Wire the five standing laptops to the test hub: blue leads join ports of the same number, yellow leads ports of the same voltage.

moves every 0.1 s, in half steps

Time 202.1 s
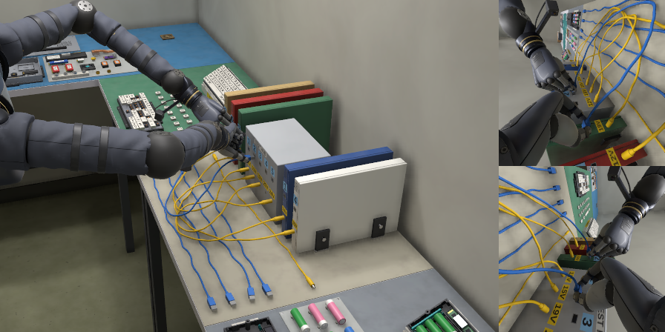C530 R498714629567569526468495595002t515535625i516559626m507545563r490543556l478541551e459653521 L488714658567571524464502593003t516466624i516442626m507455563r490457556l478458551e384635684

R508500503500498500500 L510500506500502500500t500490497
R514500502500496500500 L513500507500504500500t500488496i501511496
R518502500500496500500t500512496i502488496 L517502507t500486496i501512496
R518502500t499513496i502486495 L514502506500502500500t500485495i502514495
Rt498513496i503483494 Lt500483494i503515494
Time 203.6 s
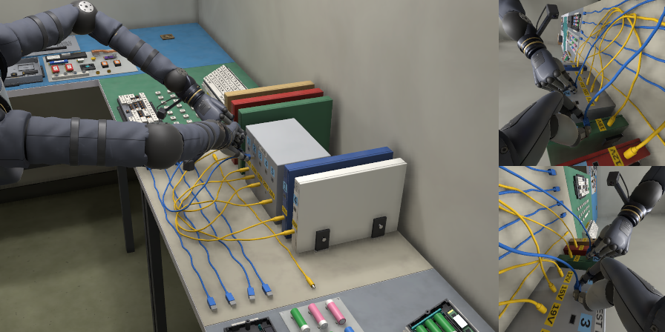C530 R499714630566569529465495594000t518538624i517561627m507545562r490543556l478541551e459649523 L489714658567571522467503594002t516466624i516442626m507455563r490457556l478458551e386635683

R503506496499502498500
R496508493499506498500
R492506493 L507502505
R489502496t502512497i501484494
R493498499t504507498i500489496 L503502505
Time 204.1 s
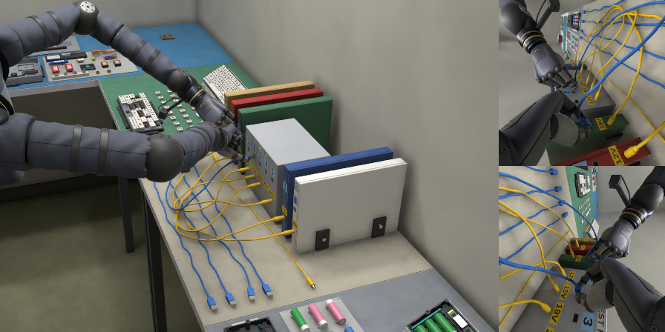C530 R498715628567569526468496594002t511535624i516558626m507545562r490543556l478541551e459654520 L490714659567571522466502594002t516465624i516442626m507455563r490457556l478458551e386635683

Rt505508498 Lt500488496i502513496
Rt505510497i502491497m499500501 Lt499492497i501508497
Rt503512497
Lt500492497
hold
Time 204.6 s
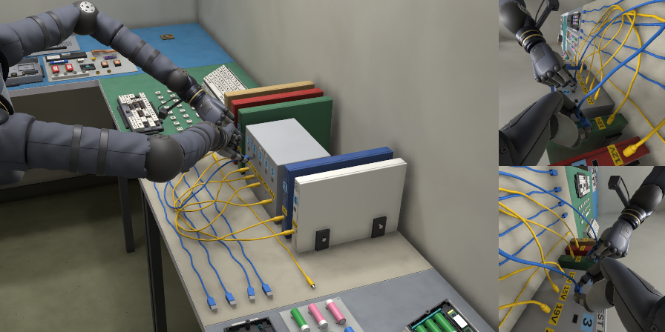C530 R497714628567569526468496594002t514535625i517559626m506545563r490543556l478541551e459654520 L490714659567571522466502594003t515466624i516442626m507455563r490457556l478458551e386636683

R500502500
R499502498
L502500499
R501500497
Rt503510497l500500501
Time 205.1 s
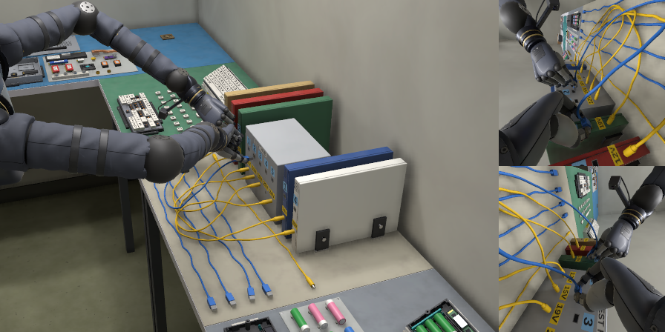C530 R497715628567569526468496594002t514535625i517559626m506545563r490543556l478541551e459655519 L490714659567571522466502594003t515466624i516442626m507455563r490457556l478458551e386636683

hold
hold
R499500507505504497500
R500498509509508496500
R502498504507508496500t503511497i501489497
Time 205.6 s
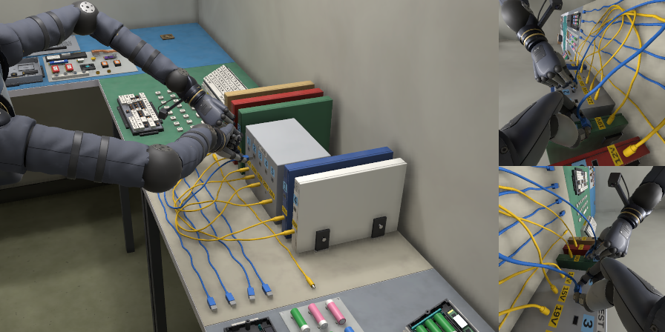C530 R497714629570567527471492595002t515535625i517559626m506545563r490543556l478541552e458660519 L490714659567571522466502594003t515466624i516442626m507455563r490457556l478458551e386636683

R503498501t502510497i500490497
Li501508498
Ri501490497 Ll500500501
hold
Lt501489497i502510497
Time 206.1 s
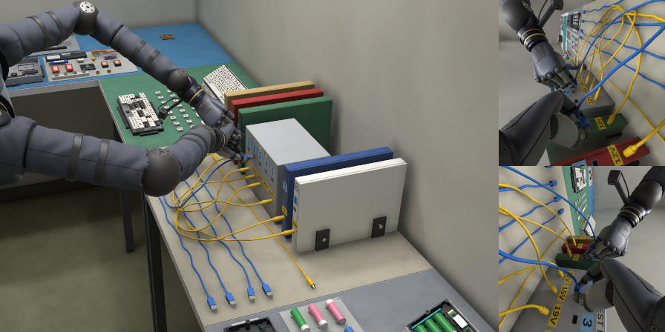C530 R498714629570566526472492596002t515535625i516559626m506545563r490543556l478541552e457662518 L490714659567571522466502594003t515466624i516442626m507455563r490457556l478458552e386636683

L502500499t501488497i502512496
Lt500491498i501508497l500500499
R499498503 Lt500490497i501510496
Lt501488496i502512496
R500500500 Lt501489497i502510497
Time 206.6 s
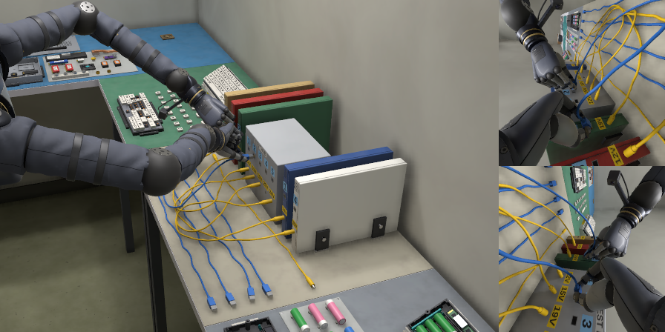C530 R497714629570566527472492596002t515535625i516559626m506545563r490543556l478541552e457662519 L490714659567571522466502594002t516466624i516442626m507455563r490457556l478458551e386636683

Lt500491498i501508498
R501500497497498499500 Lt500490497i501510497
R501500497496494497500 Lt500492497i500509497
R503500501497494499500 L500500500t501490497i502511497
R507500501 Lt500492497i501509497
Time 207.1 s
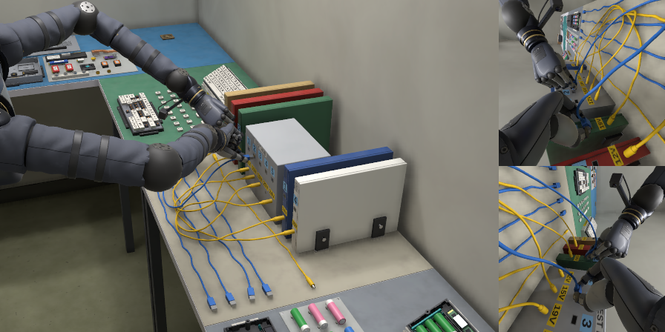C530 R498714629570566527469494595002t515535625i516559626m506545563r490543556l478541552e458659519 L490714659567571522466502594003t516466624i516442626m507455563r490457556l478458551e386636683

R508498503 Ll501500501
R510500502
R512500501500498500500
R512498501499496498500
R512498501t500512497i502488496
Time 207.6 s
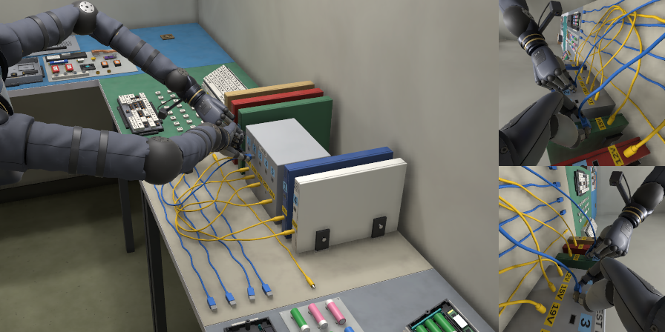C530 R499714630569566529467494594002t516535625i516559626m506545563r490543556l478541552e458656521 L489714659567571522466502594003t515466624i516442626m507455563r490457556l478458551e386636683

R511500499500500500500t500513496i502486495l500500499
Rt500515495i503485494
Rt500517494i503483494
Rt500518494i503482493m500500499
R509504500500496500500t501525490i504475489 L505502502t501488497i502511497
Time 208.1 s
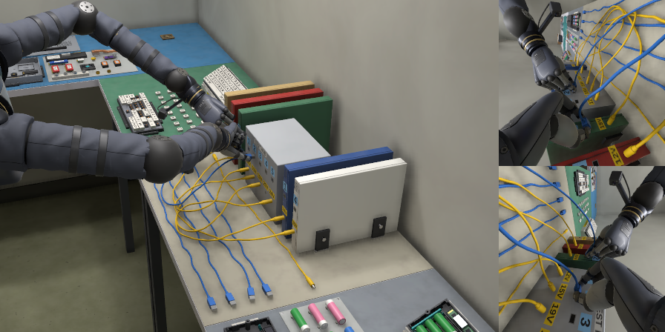C530 R500714630569566529466494594001t516536625i516559626m506545563r490543556l478541551e459656521 L489714659567571522466502594003t515466624i516442626m507455563r490457556l478458551e386636683

R517504498500488500500t502526489i505473488 L511504504500502500500t501487496i502511496
R523502497500488500500 L514506506500504500500t501486496i502513496
R527500500500492500500 L516506510500506500500t502484495i503516494
R529502499500496500500 L516504510500506500500t502481494i503518493e509514496
R531502500499498498500 L515504508500504500500t500489497i502514495l500500499
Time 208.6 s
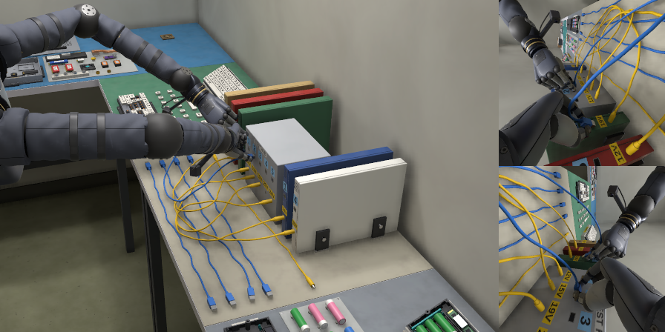C530 R501714630566567535458494590000t517537624i516559626m506545562r490543556l478541551e459645525 L492714660568571519470502596002t517465624i517442626m507455563r490457556l478458551e388637682

R533502499499498498500 L515504508500502500500t500487496i502516494
R536502500 L518506509500502500500t500484494i503519492
R536502500 L517506507500502500500t500481493i503521491
Lt500478492i503523490
Lt501476490i504525488
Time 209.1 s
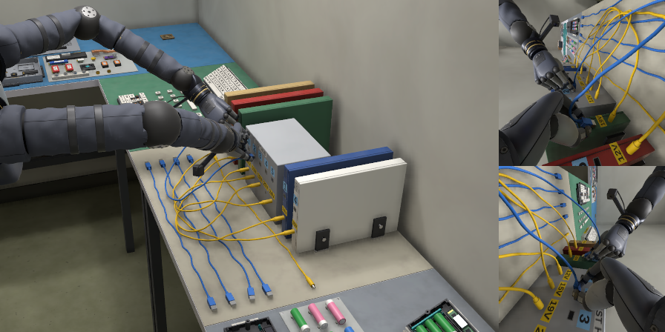C530 R502714630565567536456494590000t520538624i515560626m506545562r490543556l478541551e459641529 L492714660568571517473503596002t517466624i516443626m507455563r490457556l478458551e389639681

Lt501475490i505526488
hold
R531504500501502497500
hold
hold
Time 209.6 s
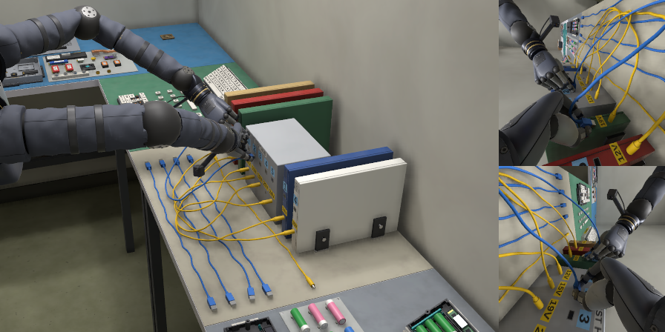C530 R502714630565566537455494589000t520538624i515560626m506545562r490543556l478541551e459641529 L492714660568571517473503596002t517466624i516443625m507455563r490457556l478458551e389639681

hold
hold
hold
R531506500500496500500 L516502510502506499500
R533508499500490500500 L517502512502510499500
R533506504499500498500 L518500509500502500500
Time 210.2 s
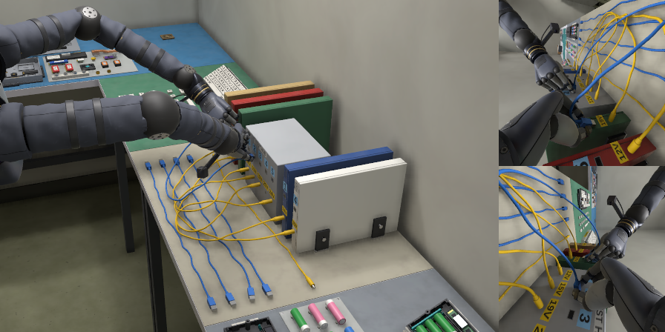C530 R503714630563567540451494587000t520539623i515561627m506545562r490543556l478541551e458637532 L492714661569571514477502597002t518466624i516443625m507455563r490457556l478458551e390639681

R532504506501512497500 L521500505500490500500
R526506507502518499500 L522502504501484497500
R525508505500516500500 L522504504501484497500
R525510505500504500500 L521506510501494497500
R528510502500494500500 L520506512500506500500
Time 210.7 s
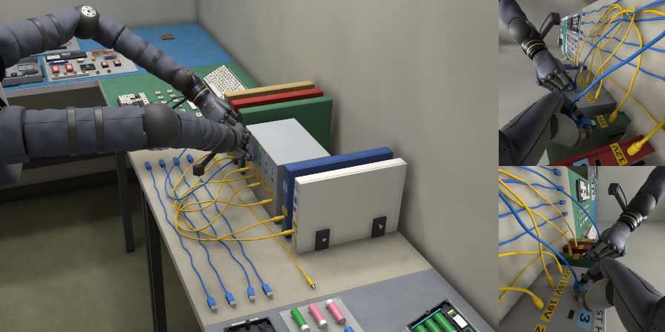C530 R503714630566566536457494590000t520538624i515560626m506545562r490543556l478541551e459642529 L492714660568571519471502596002t518467625i516444625m507455563r490457556l478458551e389638681

R530508501 L521506514500508500500
R528506502499500498500 L521504512
R528506502
hold
hold
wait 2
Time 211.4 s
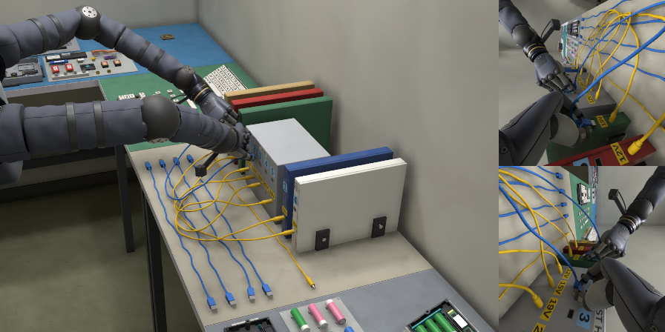C530 R503714630565566537455494589000t520538624i515560626m506545562r490543556l478541551e458639531 L492714660568571516474503597002t518467625i516444625m507455563r490457556l478458551e390638681

hold
hold
hold
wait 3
R530508501502496499500e497498513 L521506514501504497500e504502498
R531510500502490499500e495492521 L521506516501510497500e508512494
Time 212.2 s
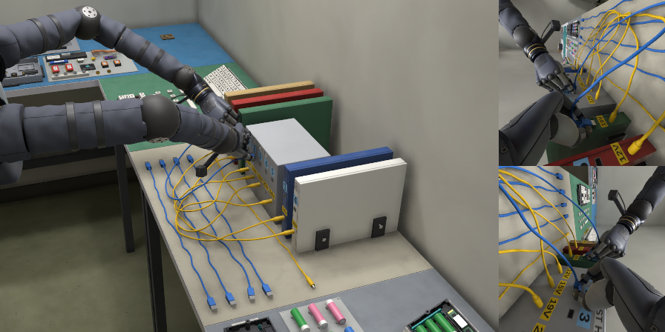C530 R503714630564566539453494588000t520539623i515560626m506545562r490543556l478541551e458639532 L492714660569571515476503597002t519466624i516444625m507455563r490457556l478458551e390639680

R531508504500498500500e497500513 L522504513502500499500
R529506508499512498500 L523502511502488499500
R528508511499518498500 L525504510502482499500
R528510511500516500500 L525506510501484497500
R529512508500504500500 L525508514499494498500
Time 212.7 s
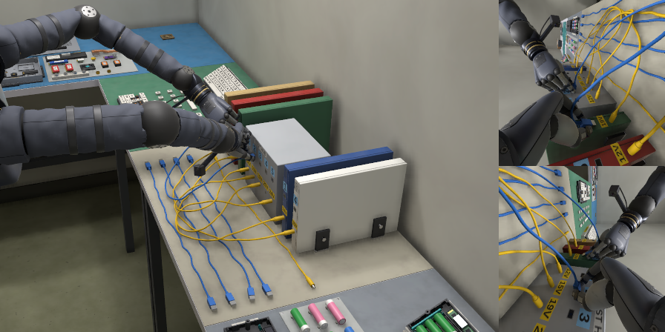C530 R503714630566566535458494590000t520538624i515560626m506545562r490543556l478541551e458642530 L492714660568571519471502596002t519467625i516445625m507455563r490457556l478458551e390638681

R531512504500494500500 L524508517499506498500
R531510504500494500500
L524506517502500499500
hold
R531510504 L527506513
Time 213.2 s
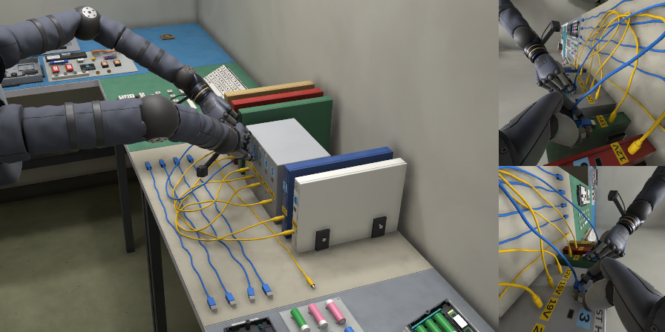C530 R503714630564566538453494588000t520538624i515560626m506545562r490543556l478541551e458639532 L492714660568571516475502597002t519466624i516444625m507455563r490457556l478458551e390639680

hold
L525506514
hold
L521506512501498497500t499481493i503517493m500500502r500501502l501501501
L519506511t497494498i500503498m500501504r500501504l501501503
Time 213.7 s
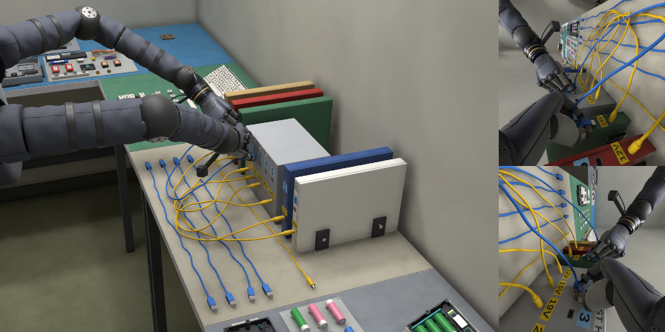C530 R503714630564566538453494588000t520538624i515560626m506545562r490543556l478541551e458639532 L492714660569571516475502597002t519467624i517444625m507456564r490458557l478459551e390639680

L516506510t497504500i499493500m499501509r501503507l501502507
L513508507t496505500i498491500m499501507r500502508l500501505
L512506505t496505500i498491500m499500506
R530508505 L509506504500498500500i498491501m500500504l500500502
L496508497501494497500t500501500i498492501
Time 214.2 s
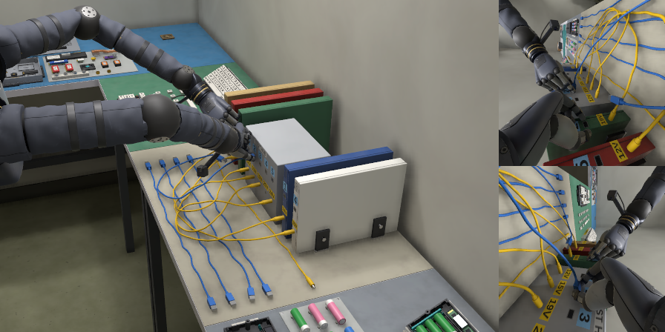C530 R503714630564567538453494588000t520538624i515560626m506545562r490543556l478541551e458639532 L492714661569570518473502596010t514472624i516437625m506457573r490460565l478460557e389639681

L485508487504490494500i498492501m500500502
L471508483505488493500i499498500l501500501
L468508485505488493500t500499500i500502500l501500501
L482508491503492496500i500504500
hold
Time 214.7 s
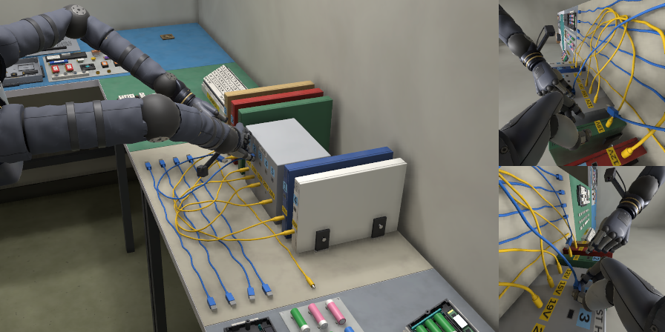C530 R503714630564567538453494588000t520538624i515560626m506545562r490543556l478541551e458639532 L484714657571565527465500594011t515471624i515434625m506457574r490460566l479461559e380640687

L508506503i500502500
L509506504
hold
hold
L509508504
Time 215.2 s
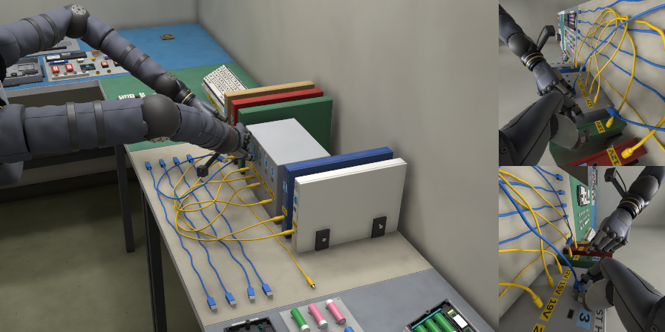C530 R503714630564567538453494588000t520538624i515560626m506545562r490543556l478541551e458639532 L485714657571565527465500594010t515471624i515435625m506457574r490460566l479461559e380640687

L512510505
L514514506
R531508504 L514512506
hold
hold
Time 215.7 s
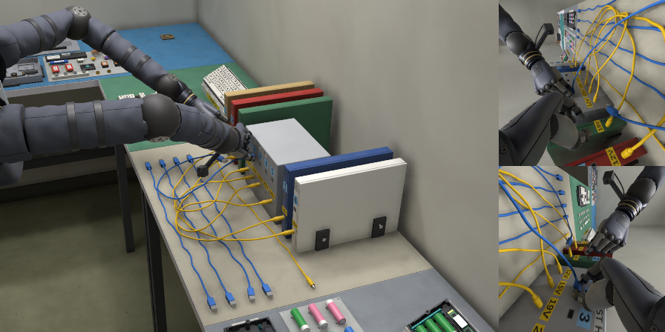C530 R503714630564567539453494588000t520538624i515560626m506545562r490543556l478541551e458639532 L486715657571565527465500594010t515471624i515435625m506457574r490460566l479461559e381641687

R521506503t498520493i504477491 L504508503501504502500
R512504501t499508498i501491498 L498508501501508502500
R505502502t500499500i500501500 L490506498503512501500
R500500500t500498500i500502500 L482504496503518501500
R497496499t500497499i500503499 L483504497505524502500
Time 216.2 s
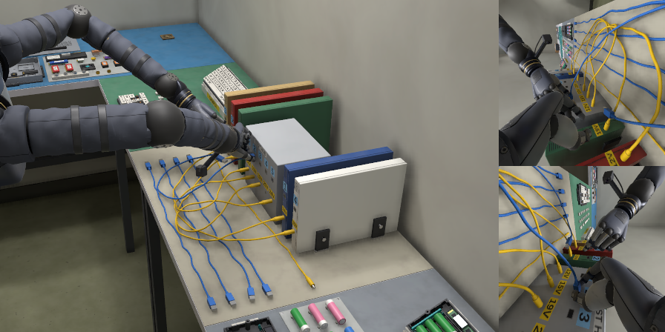C530 R503714630565566538454494589003t520536624i515563627m506545562r490543556l478541551e459640529 L483716656573565519476498597010t515471624i515435625m506457574r490460566l479461559e379640688

R492490497t500496499i500503499 L485506501505530502500
R487480496t497495500i499503499m500500502r500500503l500499501 L489506501505534502500
R485476492t496496501i499502500m500499507r500499504l501498505 L491508500508534503500
R486480489i499500500m500499505r500496505l501499504 L494508501508534503500
R489484487t497499501i500498500m500499508r500498506l501499503 L492508502508536503500
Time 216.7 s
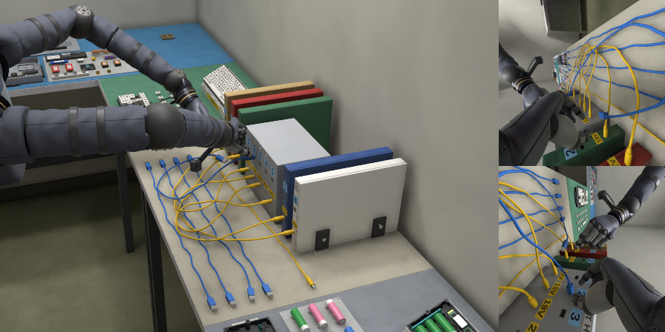C530 R500709628565566538455494589010t517530624i515566626m506544568r490540561l478540555e460639523 L480718656575566500508491599010t515471624i515435625m506457574r490460566l479461559e382639686

R491486487r500500504l501498503 L493508504508536503500
R493488486t499500500m500500505r500501503l501498503 L495508503505534502500
R491488487r500500502 L496510502505534502500
R490488485m500500502l500500501 L499512503508536503500
R492488484r500500502l500501501 L502514504508536503500
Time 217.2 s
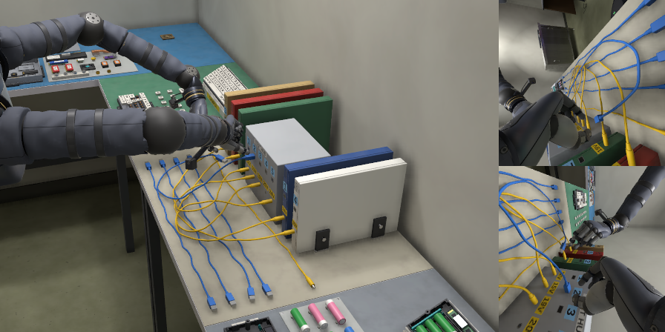C530 R497705624565566538454494589009t515530625i515564626m506543574r490540565l479538558e461638517 L479721656570568479541485590010t515471624i515435625m506457574r490460566l479461559e389643681

R494490483r500500501 L504514503507532501500
R496492479l500501501 L503512501505524502500
R501492470l500501501 L502506499503516501500
R504494467 L500502500503508501500
R504496467
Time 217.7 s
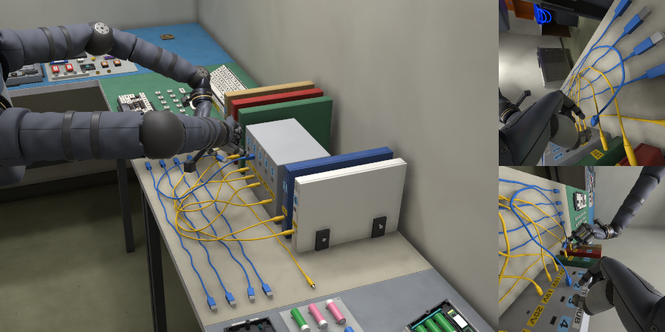C530 R498703617565566538454494589009t515530625i515564626m506543574r490541566l478539559e461636510 L479723656565570470556482581010t515471624i515435625m506457574r490460566l479461559e396647674

R502496472 L500498500500500500500
R502498481
R503500492
hold
hold
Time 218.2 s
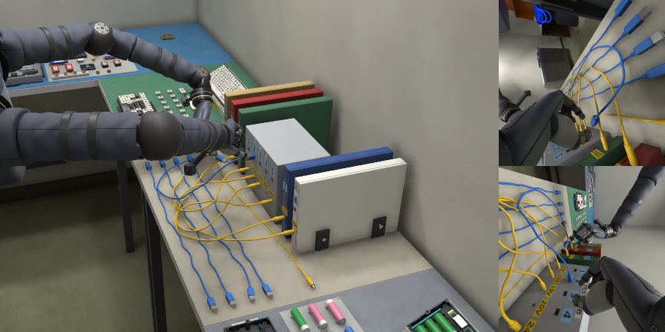C530 R498703614565566538454494589009t515530625i515564626m506543574r490541566l478539559e461635506 L479723656565570470556482581010t515471624i515435625m506457574r490460566l479461559e396647674

hold
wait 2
L500506500500504500500
L499510498500506500500
L501516497501508502500
L502520499499508503500
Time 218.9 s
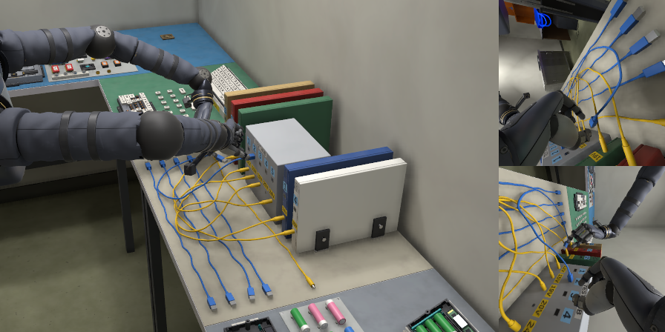C530 R498703614565566538454494589009t515530625i515564626m506543574r490541566l478539559e461635506 L479725656564570468559482579010t515471624i515435625m506457574r490460566l479461559e398650672

L502522499
L501518502
L499512503
L499510503
hold
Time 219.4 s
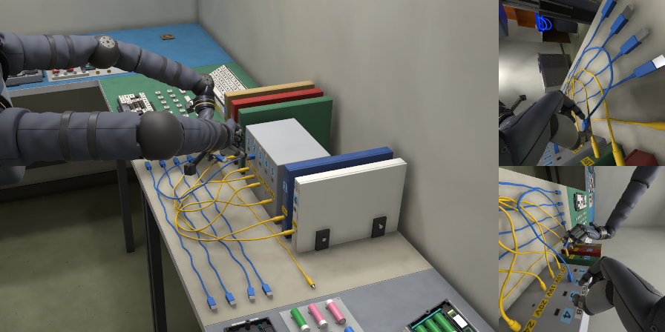C530 R498703614565566538454494589009t515530625i515564626m506543574r490541566l478539559e461635506 L479729656563570466561483578010t515471624i515435625m506457574r490460566l479461559e400655668

hold
hold
hold
Lt500496500i501505500
Lt500495500
Li501506500
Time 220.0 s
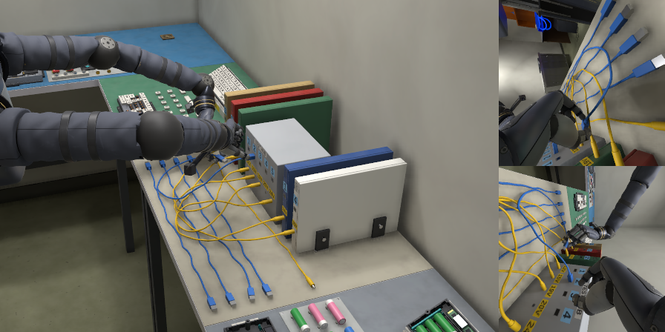C530 R498703614565566538454494589009t515530625i515564626m506543574r490541566l478539559e461635506 L480729656563570466561483578006t515468624i516438626m506457574r490460566l479461559e400655668

Lt500495500i500505500
Lt500495500
Lt501494498i501506498m500500499
Lt501489496i502512495m500500497r500500497l500500498
Lt502484493i503517492
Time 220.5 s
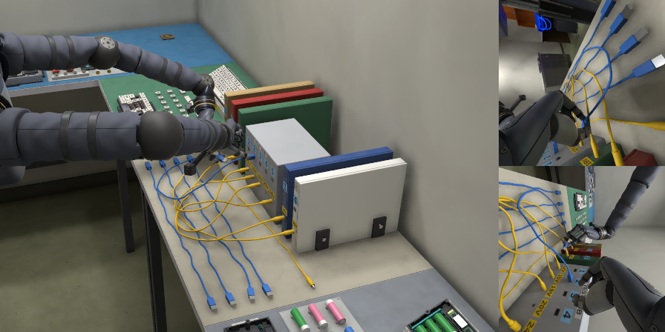C530 R498703614565566538454494589009t515530625i515564626m506543574r490541566l478539559e461635506 L480729656563570466561483578002t515466624i516441626m506457573r490460565l479460559e400655668

Li503516494m500500497l501500497
Lt502482494i503516494m500500497r500500497
Lm500500497l501499498
Lt502483495m500500497r500500497l500500498
hold
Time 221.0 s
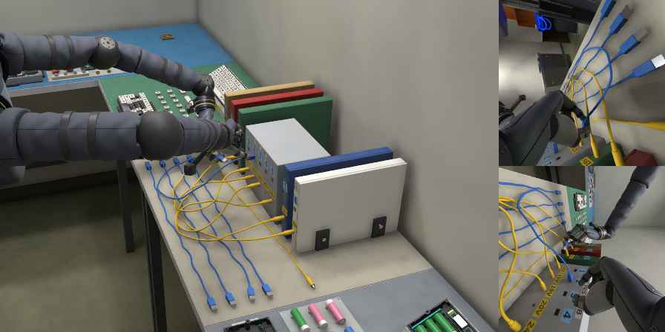C530 R498703614565566538454494589009t515530625i515564626m506543574r490541566l478539559e461635506 L480729656563570466561483578001t515465624i517442625m506456569r490460561l479460555e400655668

Lm500500497r500499497l500500498
hold
L499496498m500500497r500499498l500499498
L497492499
L497484499m500499497r500499498l500499498
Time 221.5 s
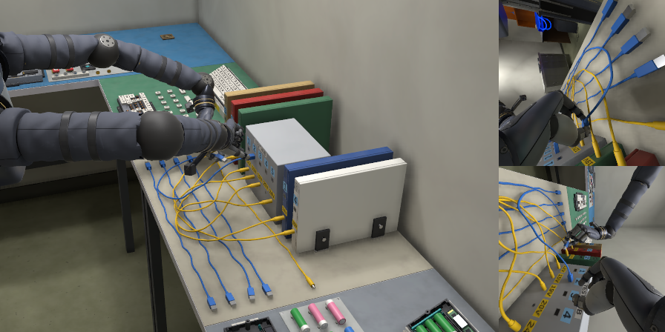C530 R498703614565566538454494589009t515530625i515564626m506543574r490541566l478539559e461635506 L479728656563570466561483578001t515465624i517442625m506456565r490459558l478459552e400654669

L496476500500496500500
L496474500498488501500
L496478497496478500500r500498499l500499500
L497484495493470499500
L498486496493466499500
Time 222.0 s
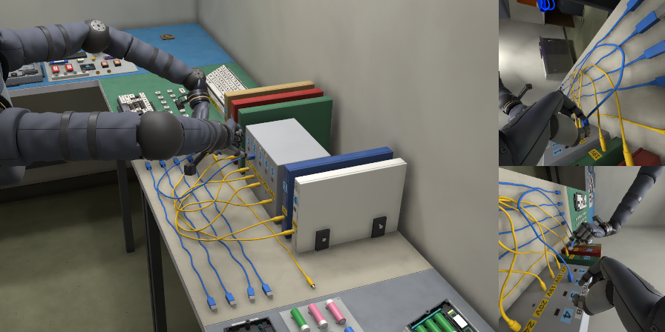C530 R498703614565566538454494589009t515530625i515564626m506543574r490541566l478539559e461635506 L479723656568569476545486588002t515465624i517442625m506455563r490457556l478458551e393647677

L496486497493464499500
L498486496493464499500
L498486496493464499500
L498488496493464499500
L500488496493464499500
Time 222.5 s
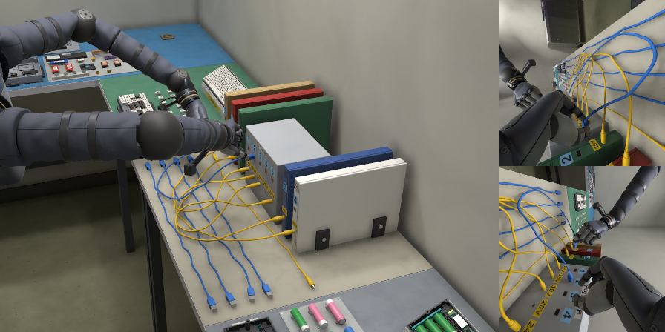C530 R498703614565566538454494589009t515530625i515564626m506543574r490541566l478539559e461635506 L479719656573568497512492599002t515465624i517442625m506455563r490457556l478458551e383642685

L500488496491464500500
L501488497491464500500
L506488499493464499500
L511486499495464498500
L513488500493464499500
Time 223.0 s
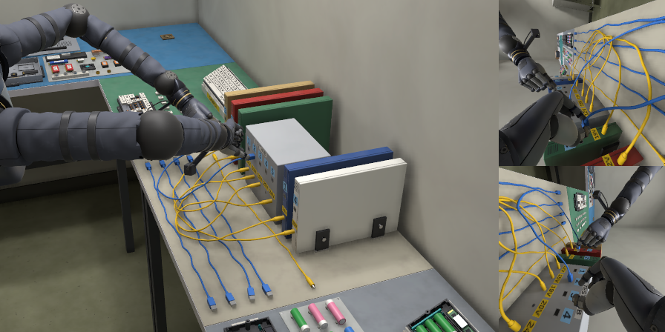C530 R498703614565566538454494589009t515530625i515564626m506543574r490541566l478539559e461635506 L480716656571568517477499597002t515465624i517442625m506455563r490457556l478458551e378639688

L516490501493468499500
L520490504495476498500
L518494504497484499500
L513498504
L510498502
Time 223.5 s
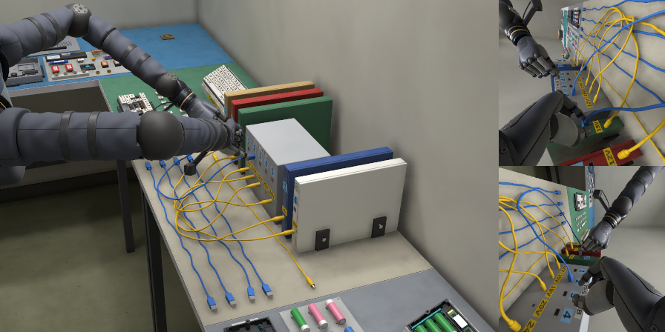C530 R498703614565566538454494589009t515530625i515564626m506543574r490541566l478539559e461635506 L485714657568569526461503592002t515465624i517442625m506455563r490457556l478458551e380639687

hold
hold
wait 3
L497498499
L495496498
L492494497
